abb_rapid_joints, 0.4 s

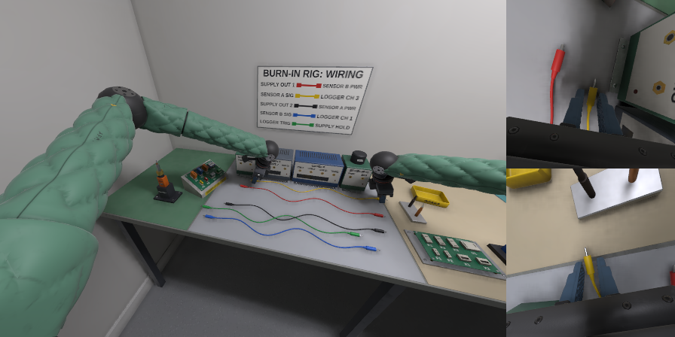R joints 101 51 -116 100 -109 80 -35, 837 -392 18, 19 -34 -92, -98 2 -21, 21. L joints 106 31 -122 98 80 -78 159, 840 181 18, 20 34 -92, 98 -1 21, 21. Torso joints 564. Base. Camera 151 19 542, 82 20 -54, 24 -97 0
T_ROB_R: MoveAbsJ [101.2,50.8,-115.6,99.9,-108.5,80.2,-34.6], vmax, fine, tool0;
T_ROB_R: g_MoveTo 20.9;
T_ROB_L: MoveAbsJ [105.8,30.9,-122.2,98.5,80.3,-77.6,159.5], vmax, fine, tool0;
T_ROB_L: g_MoveTo 21.3;
Set_torso [564.0];
Set_base [0.0,0.0,0.0];

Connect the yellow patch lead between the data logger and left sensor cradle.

T_ROB_R: MoveAbsJ [101.1,50.8,-115.5,99.7,-108.5,80.1,-34.6], vmax, fine, tool0;
T_ROB_R: g_MoveTo 0.0;
T_ROB_L: MoveAbsJ [105.7,30.9,-122.2,98.3,80.2,-77.6,159.4], vmax, fine, tool0;
T_ROB_L: g_MoveTo 0.2;
Set_base [-0.1,0.0,0.0];
